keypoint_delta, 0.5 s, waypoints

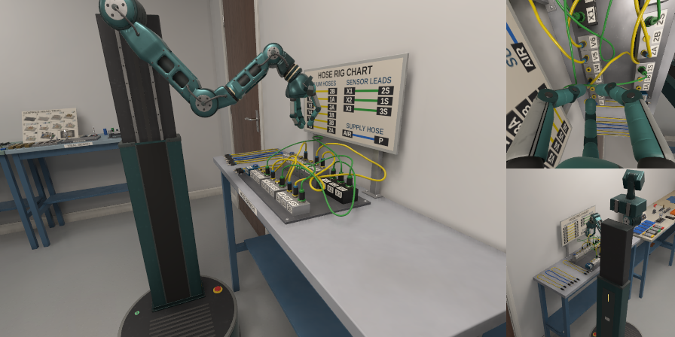R 171 126 900, 16 98 13, -93 10 35, 18, tips 0 -17 153, 15 9 152, -15 9 152. Base. Camera 1230, -2 30 95, 100 6 0

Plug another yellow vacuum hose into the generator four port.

R501501498495499503503498500t500499500i500499500m500500500 B442500504
